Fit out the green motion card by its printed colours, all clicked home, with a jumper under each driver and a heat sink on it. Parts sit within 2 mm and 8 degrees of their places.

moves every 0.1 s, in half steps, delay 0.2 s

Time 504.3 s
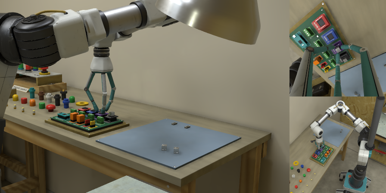C513 R463592602500600500597500476026t500481699i517509699m483510699e516496535

R520480495496504482500
R518494496497504484500
R511502496
R506500498
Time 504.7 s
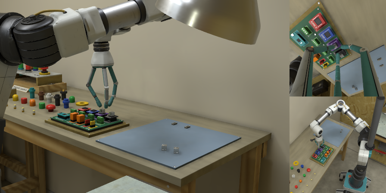C513 R467588601508600498596492474026t500481699i517509699m483510699e514493536

R501498497499500498500
hold
R497498499
hold
hold
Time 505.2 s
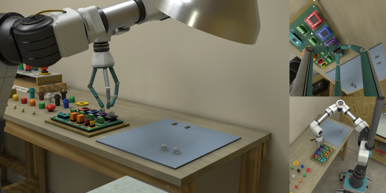C513 R468588601510599497596490474026t500481699i517509699m483510699e514493536

R497500499
R497502499
R497506499
R497510499
R497512499
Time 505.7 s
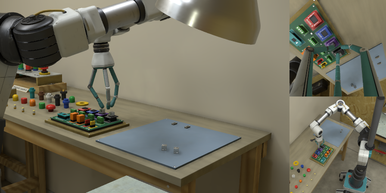C513 R468589601510599497596490474026t500481699i517509699m483510699e514493536

R497514499
R499516498t500498501
R499518498
Rt500495502
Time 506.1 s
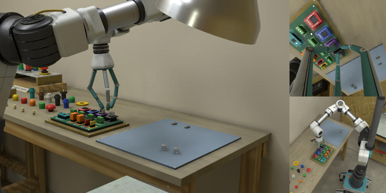C513 R467590601509600498596490474023t500485698i517509699m483510699e514494536

R501516497t500493503
Rt500492504
Rt500491504
Rt500490504
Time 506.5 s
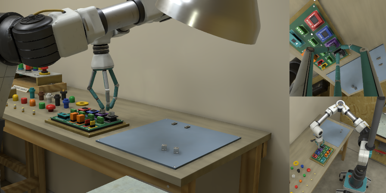C513 R467590601509600498596491474023t500485697i517509699m483510699e514494536

Rt500489504
Rt500490504
Rt500489504
R501514497t500489504
R501510497t500488504
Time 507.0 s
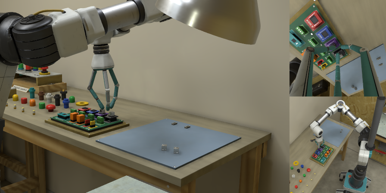C513 R467590601509600498596491474024t500483698i517509699m483510699e514494536

R499504498t500488504
R499498496t500488504
R502492493499502498500
R505486483499506498500
R521472458500514500500e525484451
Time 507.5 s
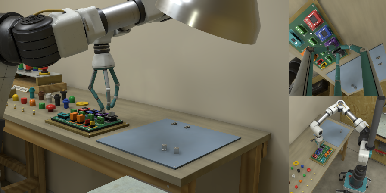C513 R468590601509600498596490474027t500479701i517509699m483510699e515494535

R544460432503524501500t500499500e540482416
R566454400505534502500t500508497e555484374
R580460378505540502500t500509497
R589478369503544503500
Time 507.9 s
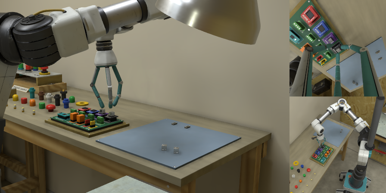C513 R473585593509600498593491464032t500472703i517509699m483510699e521490522

R590500364501546504500
R592520364501548504500
R591530366501548504500
R591536366501548504500
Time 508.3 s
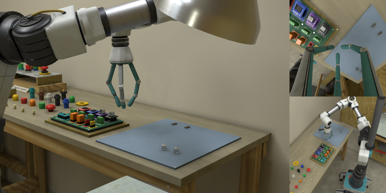C513 R489582570506600499580495440026t500480700i517509699m483510699e530497491

R589536367501546504500
R586536372501544504500
R579534381501542504500
R565528403501534502500e450586376
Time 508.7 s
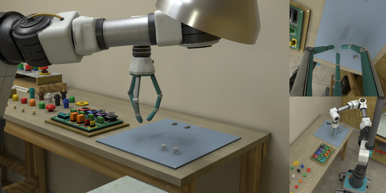C513 R506588546502600500559499419026t500480700i517509699m483510699e528514457

R548520426498526501500e459568415
R528512454498516501500
R515504476
R505500490499504498500
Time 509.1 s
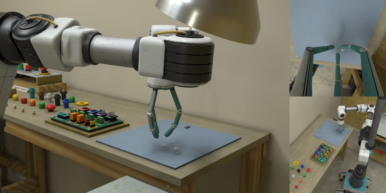C513 R517594529500600500542500409026t500480700i517509699m483510699e521527439

hold
hold
hold
hold
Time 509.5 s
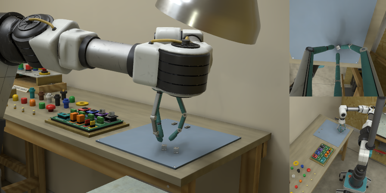C513 R519594527500600500539500408026t500480700i517509699m483510699e520528438

R497502499500502500500
R497508497500504500500
R497520497
R497528497e496496489
R497528499
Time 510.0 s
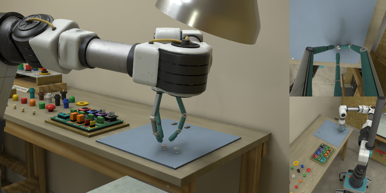C513 R519595526500600500538500407026t500480700i517509699m483510699e520528438

R499524498
R497516499
R497508499
hold
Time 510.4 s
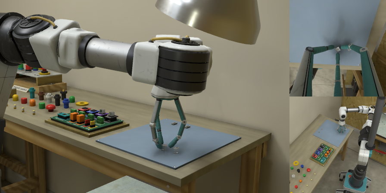C513 R519600526500600500537500407026t500480700i517509699m483510699e520527437

hold
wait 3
Rt500506499i496498500m504498500
Rm508495500
Rt500505500m503498501
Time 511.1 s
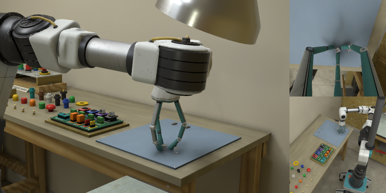C513 R519601526500600500537500407024t500482700i516509699m484510699e520527437

Rt500504500i496498500m503498500
Rt500499500m499500500
Rt500501500i499500500m502498500
Rt500506498i495497498m507495497
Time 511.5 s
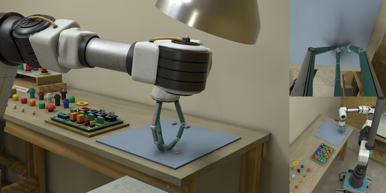C513 R519601526500600500537500407016t500485700i512507700m488508700e520527437

hold
Ri495497498
Ri495497498
hold
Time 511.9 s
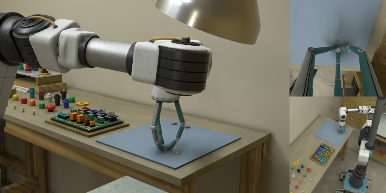C513 R519601526500600500537500407014t500486699i511507699m489507699e520527437

hold
Rt500504499i496498499m505496499
hold
Rm505496498
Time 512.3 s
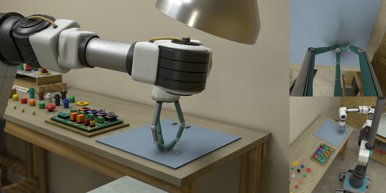C513 R519601526500600500537500407014t500486699i511507699m488507699e520527437

R497494499
R497484499
R497472499
R498466501
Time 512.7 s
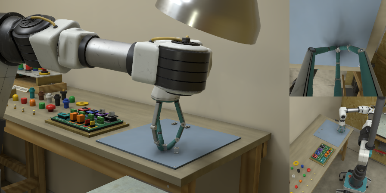C513 R519601526500600500537500407014t500486699i511507699m488507700e520527437

R498464501
R497470499
R496480499
R496490499
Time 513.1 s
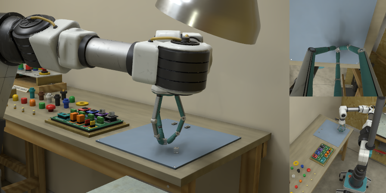C513 R519595526500600500537500407014t500486699i511507699m488507700e520527437

R498494501
hold
hold
hold
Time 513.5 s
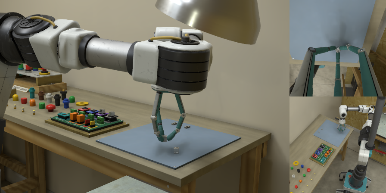C513 R519594526500600500537500407014t500486699i511507699m488507700e520526438

hold
R493496505
R486496514500496500500
R470492534500490500500
R452488557500482500500
R431484582500474500500
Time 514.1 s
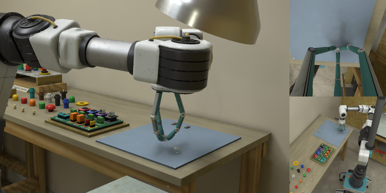C513 R518594528500600500539500408014t500486699i511507699m488507700e522525440

R419480601500468500500e546432619
R410478610500464500500e536422638
R407478614501464502500e527420648
R407478614501464502500
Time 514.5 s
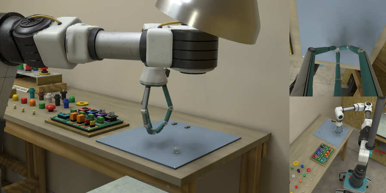C513 R506591543500600499553499415014t500486699i511507699m488507700e530513461

R407478616501464502500m506495498
R407478614503464501500m505496498
R407478614503464501500
R407480614503464501500e468464643
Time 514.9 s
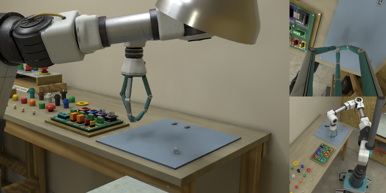C513 R490588563500600499571499429014t500486699i511507699m488507700e531500491

R407480614503464501500
R407480614502464499500
R408482611502464499500
R411488608501466502500e440494619
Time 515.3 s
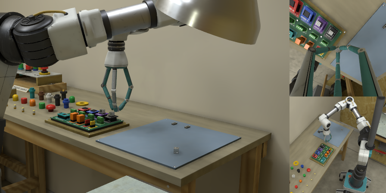C513 R474584585500600499585500447014t500486699i511507699m488507700e524494518

R419494601503468501500
R431508582503474501500
R447526561502480499500
R467540539502488499500
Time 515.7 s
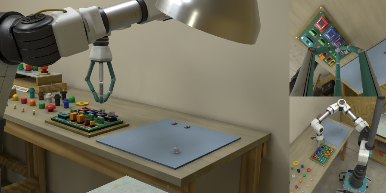C513 R459583604500600499594500466014t500486699i511507699m488507700e513493538

R482546521
R492536507
R496524499
hold
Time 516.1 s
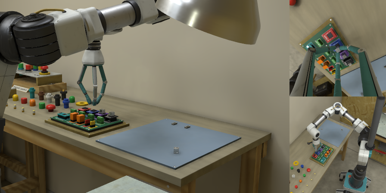C513 R453590611500600499596500473014t500486699i511507699m488507700e509497545

hold
hold
hold
hold
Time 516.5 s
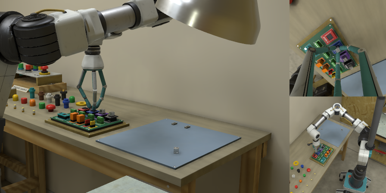C513 R453592611500600500596500473014t500486699i511507699m488507700e509498545

hold
R497498499500498500500
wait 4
R497500499
hold
R497502499
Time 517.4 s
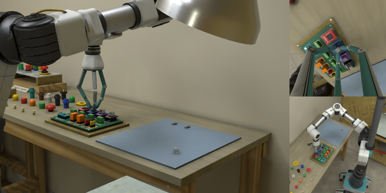C513 R453592611500600500596500474014t500486699i511507699m488507700e509498545

R497502499
R497504499
hold
hold
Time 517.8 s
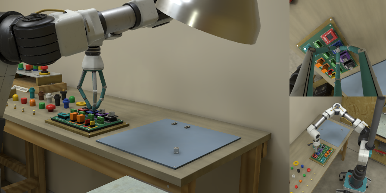C513 R453593611500600500596500474014t500486699i511507699m488507700e509499545

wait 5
Rt500502499i498499499m503498499
Rt500499500i500500501m500500501
Ri501501500m499500500
Rt500498500i501501500m499501500
Rt500498500i502501499m498501499
Rt500497500i503501500m497501500
Rt500497500i504502500m497501500
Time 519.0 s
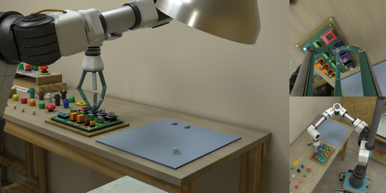C513 R453593611500600500596500474018t500484699i512508699m487508700e509499545

hold
hold
Rm499500500
hold
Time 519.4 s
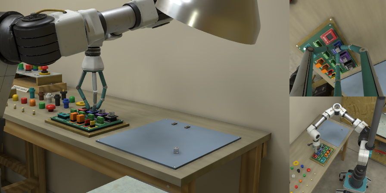C513 R453593611500600500596500474026t500481699i517510699m483510700e509499545

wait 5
R497486499
R499476498
R508466497500500494500
R514468497498500488500
R518480496497500484500
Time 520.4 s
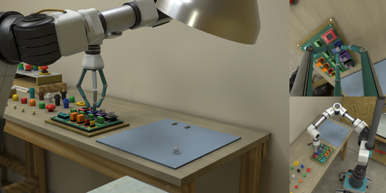C513 R454590611501600500596499474026t500481699i517510699m483510700e509497545

R516494497495500485500e485480512
R509500497496500489500
R504500499
hold
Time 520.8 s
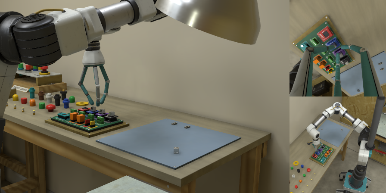C513 R458589610509600497596490474026t500481699i517510699m483510700e507493546

hold
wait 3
R497500499
R497502499
R497506499
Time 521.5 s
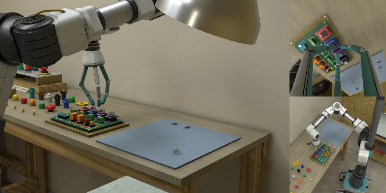C513 R458589610510599497596489474026t500481699i517510699m483510700e506493547

R497510499
R497514499
R497514499
R499516498
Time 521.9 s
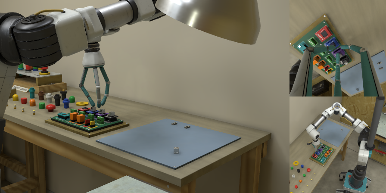C513 R458590610510599497596490474025t500482699i517510699m483510700e506494547

R501518497t500497502
Rt500495502
Rt500494503
Rt500493503
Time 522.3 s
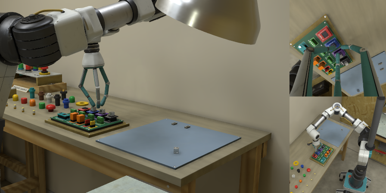C513 R457590610509600498596490474023t500485697i517510699m483510700e507494547

Rt500492504
Rt500491504
Rt500490504
R501518497
Rt500489504
R501520497t500488504
R501522497t500488505
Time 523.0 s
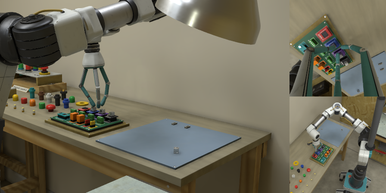C513 R458590610509600498596491474023t500484698i517510699m483510700e507494547

R501524497t500488505
R501526497t500487505
hold
Rt500485504
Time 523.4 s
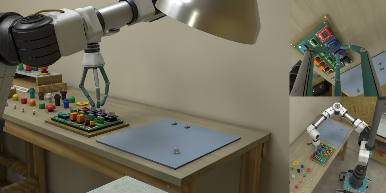C513 R457590610509600498596491474023t500484699i517510699m483510700e507495547

hold
Rt500484504
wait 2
R501522497t500484505
R501516497
R501508497t500484505
R501502496t500484504
R502494493
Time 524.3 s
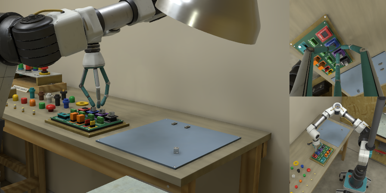C513 R458590610509600498596491474025t500482699i517510699m483510700e507495546

R505484483499502498500
R523466462500504500500
R544446438500508500500t500499500
R568426410501512502500t500511497
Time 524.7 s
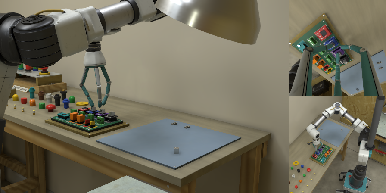C513 R459588609509600497596490473034t500468703i517510699m483510700e509493544

R582416390501514504500t500513497e573474359
R591422381501514504500e572484343
R595436377501514504500e563496336
R593468378501514502500
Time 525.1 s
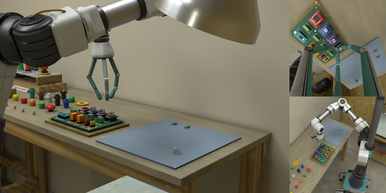C513 R472576593508600498594492466027t500479700i517510699m483510700e521488520

R593498380499514503500
R593528378499514503500
R593544380499516503500
R593554378501516502500
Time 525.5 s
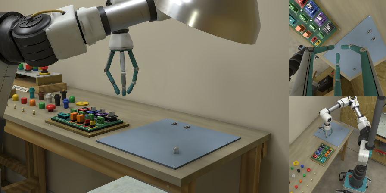C513 R489571571505600499591495458026t500480700i517510699m483510700e530495491

R593556378501516502500
R595558377501514504500
R593556380499514504500
R588554384499514503500
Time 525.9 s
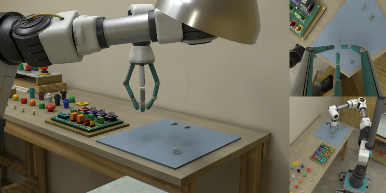C513 R506581549503600500586497450026t500480700i517510699m483510700e529511461

R581550393498514501500e445584381
R566540411500512500500
R551530433500508500500
R530518460
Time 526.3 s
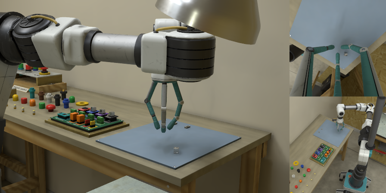C513 R522591528500600500582500442026t500480700i517510699m483510700e520527438

R515508478
hold
hold
R498498501500502500500
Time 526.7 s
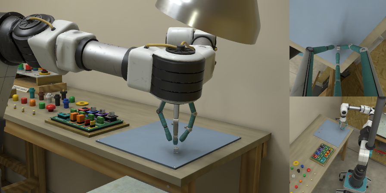C513 R527594521500600500580500440026t500480700i517510699m483510700e517530433

hold
hold
R497498499
hold
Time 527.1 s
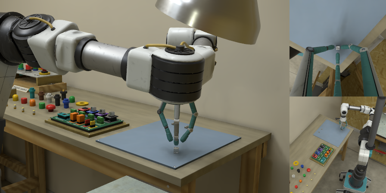C513 R528594521500600500580500440026t500480700i517510699m483510700e517530433

hold
R497502499
R497508499500502500500
R497518499
R497526499
R497528499
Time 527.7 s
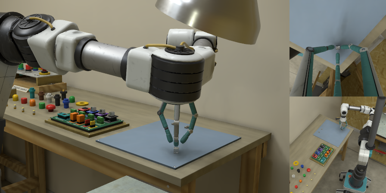C513 R528596521500600500579500439026t500480700i517510699m483510700e517530433

R497526499
R497516499
R497508499
hold
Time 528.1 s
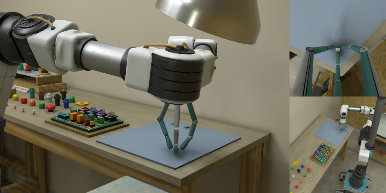C513 R528601521500600500579500439026t500480700i517510699m483510700e516530433

hold
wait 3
Rt500506500i496498501m505497500
hold
Rt500506500i496497500m505497500
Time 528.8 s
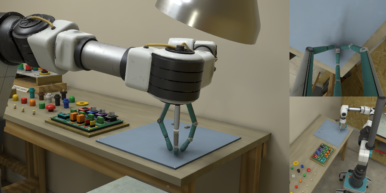C513 R528601521500600500579500439023t500482700i516509700m484509700e516530432

Rt500502499m502499499
Rt500505498i493496497m507496497
Rt500505498
Rt500505498i492496497
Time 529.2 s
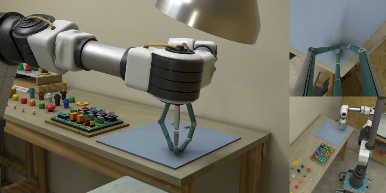C513 R528601521500600500579500439015t500486699i513508700m488507699e516530432

hold
Rt500505499
Ri493495498
Rm507497498
